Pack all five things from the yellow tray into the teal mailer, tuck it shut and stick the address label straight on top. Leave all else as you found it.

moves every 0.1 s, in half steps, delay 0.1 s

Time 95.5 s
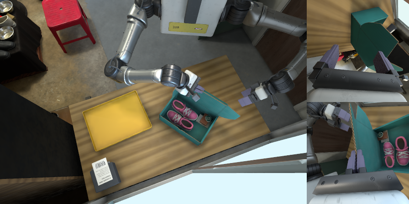C570 R551701340579561500453560435002e454717373 L608733339430570484452438437094e692694410

R498522496530502475500 L500526500
R498522496528502477500
R500522497528502477500
R501524498528504477500 L500500503
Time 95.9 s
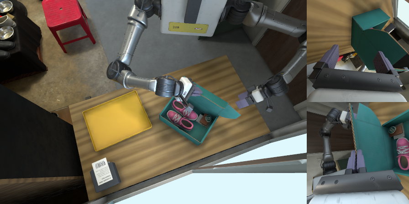C570 R550704339587547512464579450002e454725375 L608738339428568483454436439094e692695410

R500526500528504477500
R500526500528504477500
R500526500527504478500
R502526501527504478500
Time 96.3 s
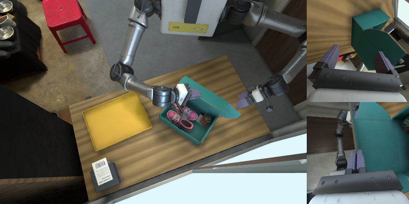C570 R550708338594525521481594473002e457737380 L608738339429568483454436439094e692695410

R503528502527502478500
R505528504527502478500
R505528507527502478500
R505528507527504478500
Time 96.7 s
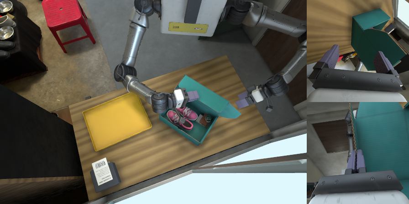C570 R550712338597506524496600493002e459745384 L608738339429568483454436439094e692695410

R507528508527504478500
R508528509526504480500
R508528509526504480500
R508526509523504480500 L498500496e499494494
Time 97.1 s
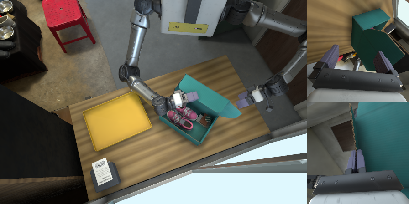C570 R551716340596484523513598516003e463755391 L608738339429568483454436439094e692695410

R507524508517504485500 L489496479e492494478
R506518505510504490500 L479492458e480494454
R502514501504504495500 L469490448e475494447
R501510498496504502500 L465490450
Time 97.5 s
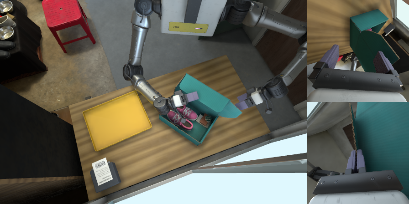C570 R552720341593468519525591533003e467762397 L605737335429568483454436439094e690694405

R497502495485502509500 L462492458
R493496489478500516500 L454494464
R485490480474496517500 L442498467
R478488470474496517500 L433502468
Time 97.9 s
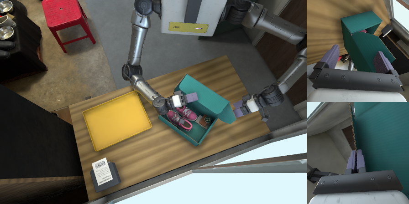C570 R551719339595473517522594527003e465760395 L597736325429568483454436438093e684693394

R474490465475496516500 L437510474
R471494459480496512500 L443516478e464498454
R469502455487496507500 L458524480e466500463
R465508450 L469528478
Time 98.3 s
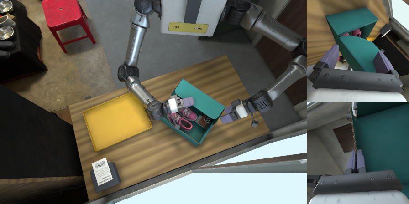C570 R545716331597487521510599513003e461751388 L584737319429568483454436438094e676694383

R469514455 L478528480
R472516461 L484526482
R476518463 L488524486
R476518466 L491524485
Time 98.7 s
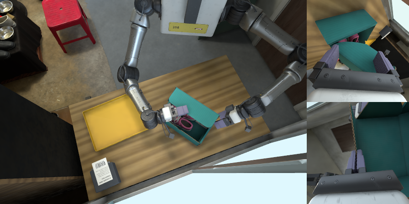C570 R537719321597489523509599511002e463745383 L579744314429568483454436438094e669696377

R479520468 L494524488
R481524470 L498524493
R481528470 L512516507
R481532472 L527502524
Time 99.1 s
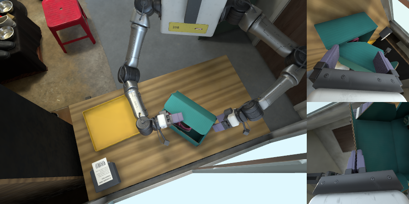C570 R532723315597489523509599511002e464743381 L578746312428568483454437438093e668698376

R484530475 L541480545
R486526479 L539476561497500500500
R493516489 L497484569496500502500
R498508496 L450496567495502503500e506482505
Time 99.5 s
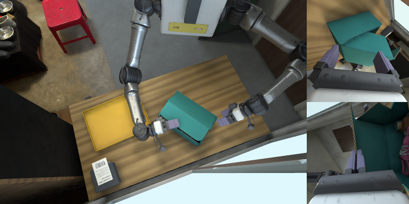C570 R528728309597488523509599511002e467740378 L585744320428568482454436439094e676696384

L424502568496502505500
L424502568496500505500
L426502569495500503500
L425502566495500503500
